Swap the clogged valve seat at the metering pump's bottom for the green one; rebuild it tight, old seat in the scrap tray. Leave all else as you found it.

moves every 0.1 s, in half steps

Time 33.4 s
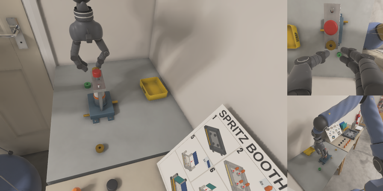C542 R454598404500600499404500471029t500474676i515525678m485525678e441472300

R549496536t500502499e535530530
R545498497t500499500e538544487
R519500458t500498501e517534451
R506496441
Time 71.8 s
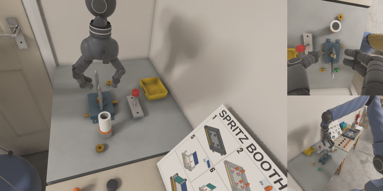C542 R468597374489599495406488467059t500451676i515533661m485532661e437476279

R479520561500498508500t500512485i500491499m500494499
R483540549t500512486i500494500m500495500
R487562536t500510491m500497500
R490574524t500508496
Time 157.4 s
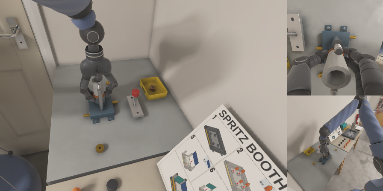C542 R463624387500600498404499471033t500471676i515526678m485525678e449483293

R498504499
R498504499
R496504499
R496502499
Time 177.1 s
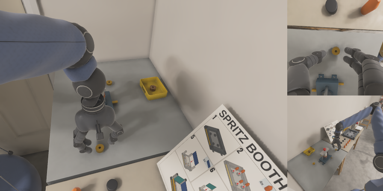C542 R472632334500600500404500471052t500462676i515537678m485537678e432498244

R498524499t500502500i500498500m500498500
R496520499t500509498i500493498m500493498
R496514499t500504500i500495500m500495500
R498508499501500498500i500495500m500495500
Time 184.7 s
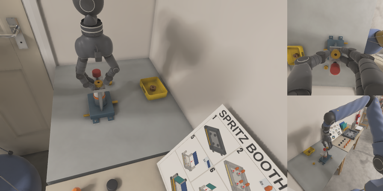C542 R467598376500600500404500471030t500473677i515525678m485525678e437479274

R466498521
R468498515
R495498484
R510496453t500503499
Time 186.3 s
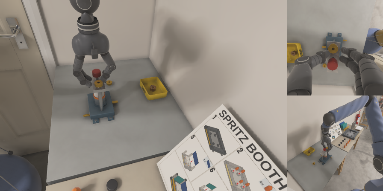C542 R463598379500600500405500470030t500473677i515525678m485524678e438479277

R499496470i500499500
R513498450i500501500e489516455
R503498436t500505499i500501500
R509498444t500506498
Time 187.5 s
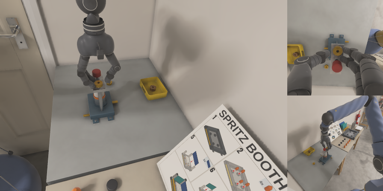C542 R466598379500600499405500470031t500473676i515529679m485524678e439479277

R460496502i500493498m500501500
R469496491i500497499
R499498470i500499500
R513498450t500502500i500501500
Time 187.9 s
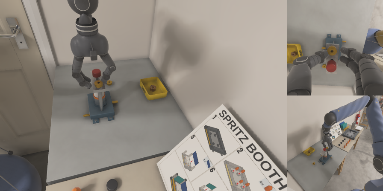C542 R464598376500600500405500470034t500468677i515525678m485525678e438480274

R505498437
R511498445t500507499i500501500
R546496474
R556496509t500502499
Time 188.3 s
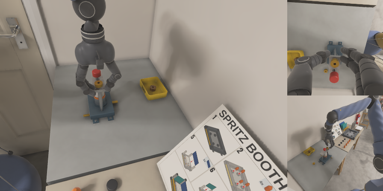C542 R471598368500600501404500470029t500474677i515525678m485526678e436483266

R518500535t500499500
R483498549
R477496556m500491499
R479500546m500487498
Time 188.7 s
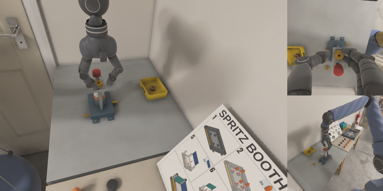C542 R469598377500600499405499470034t500473676i515530678m485530679e439480275

R473498525i500499500m500488498
R465498510i500493499m500496499
R460498502i500493499m500501500
R469496491i500497499
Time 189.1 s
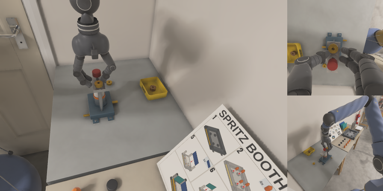C542 R463598379500600500405500470029t500473677i515525678m485524678e439479276

R499496470i500499500
R513498450i500501500
R504498434t500505499
R511496445m500501500
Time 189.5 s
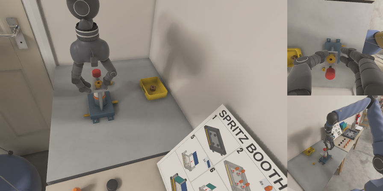C542 R465598369500600501405500470031t500471677i515525678m485525678e437483267

R546494474t500506498
R555498511t500501499
R518502537
R483498549
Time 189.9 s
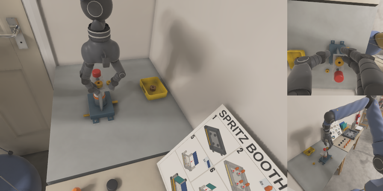C542 R471598371499600500405499470034t500474676i515525678m485535679e438483270

R477496556t500499501m500492499
R479498546m500488498
R473498525i500499500m500488498
R465498510i500494499m500496499
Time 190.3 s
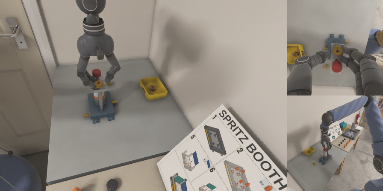C542 R466598379500600499405500470031t500473677i515529678m485523678e440480277

R461498503i500494499m500501500
R471496491i500497500
R499496470i500499500
R512496449
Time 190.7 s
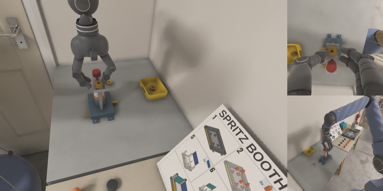C542 R464598376500600500405500470034t500468678i515525678m485525678e439481273

R503498436t500504498i500501500e482520442
R511498445t500507498
R546496474t500507498
R556496509t500502500
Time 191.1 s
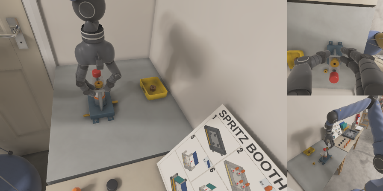C542 R471598368500600501404500470028t500474676i515526678m485525678e437484265

R518500535t500499500
R483498549t500498501
R476496557m500492499
R479498546m500488498
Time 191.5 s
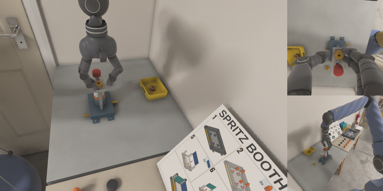C542 R469598377500600499405499470034t500473677i515530679m485530679e439481275

R473498525m500489498
R474498509i500493499m500497500
R483498501i500493499m500501500
hold
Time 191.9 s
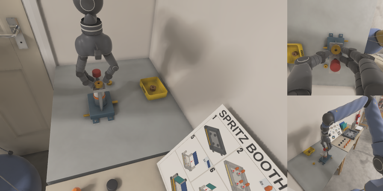C542 R466598379500600500404500470030t500473677i515526678m485524678e440480276

R496496499
Ri500497499
R489496501
R475496501
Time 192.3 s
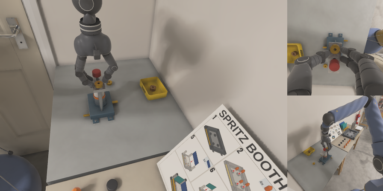C542 R464598379500600500404500471029t500473677i515523678m485525678e440481276

R476496490i500499500
R499496470i500502500
R513498450t500502499
R505500437t500506498
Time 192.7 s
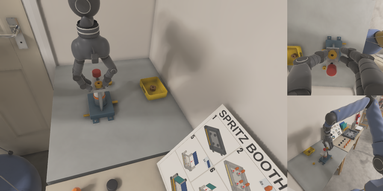C542 R465598372500600500405500470034t500468678i515524678m485525678e438483270

R510498447t500507498
R546496474t500507498
R556496509t500501500
R518500537
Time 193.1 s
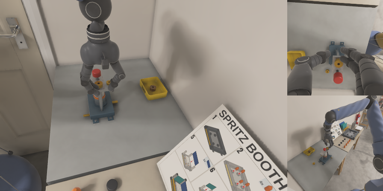C542 R473598369499600500404499471030t500475676i515525678m485529678e438485267

R483498549t500498501
R477496556m500492499
R479498546m500488498
R473498525i500499500m500489498
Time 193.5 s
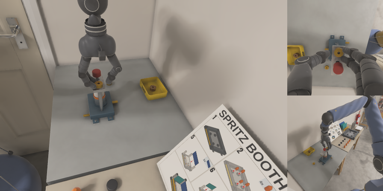C542 R468598378500600499405500470032t500473677i515531679m485526678e440481276

R465498510m500496500
R461498503i500494499m500501500
R471496491i500497500
R499496470i500499500
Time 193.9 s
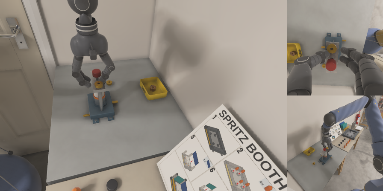C542 R463598378500600500405500470032t500470677i515525678m485525678e440481275

R512496449i500501500
R503498436e482516444
R511498445t500507498e467482471
R546496474t500507498e480470511
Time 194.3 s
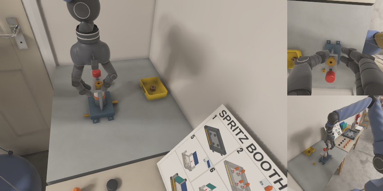C542 R467598367500600501405500470030t500473677i515526678m485525678e435482265

R556494509t500502499e505482533
R520500536t500499500
R485498548
R477496556m500492499
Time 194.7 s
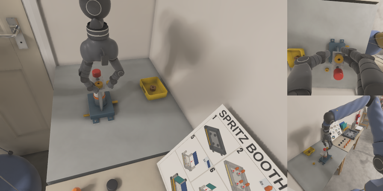C542 R470598374499600500405499470034t500473676i515526678m485535680e436478273

R478498550m500487498
R473498525m500487497
R465496510i500494499m500495499
R459496504i500493499m500501500
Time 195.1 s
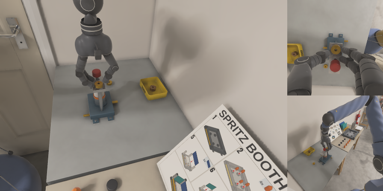C542 R464598379500600500404500470029t500473676i515527678m485523677e437477278

R469496491i500497500
R499496470i500499500
R513498450
R506500435
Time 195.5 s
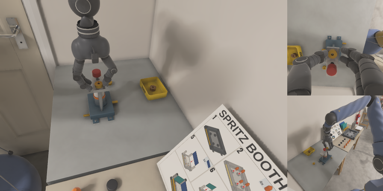C542 R465598373500600500405500470035t500468677i515525678m485525678e436479272

R511498443t500507499
R546494474t500506499
R556496509t500502500
R518500537t500499500
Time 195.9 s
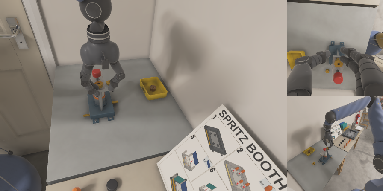C542 R473598369499600500404499471030t500474676i515525678m485529678e436480269

R483498549
R476496557m500493499
R478498550m500488498
R473498525m500488498
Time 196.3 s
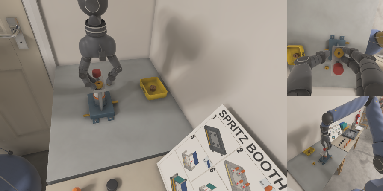C542 R468598378500600499405499470033t500473676i515532679m485526678e438478278

R465496510m500496499
R460498502i500493498m500500501
R471496491i500498499m500502500
R498496472
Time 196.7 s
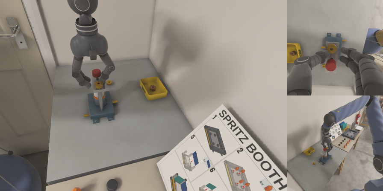C542 R463598378500600500405500470031t500471677i515525677m485525678e437478276

R513496452i500501501m500501500
R504498434t500504499
R511498443t500507499
R546496472t500506499e501504496
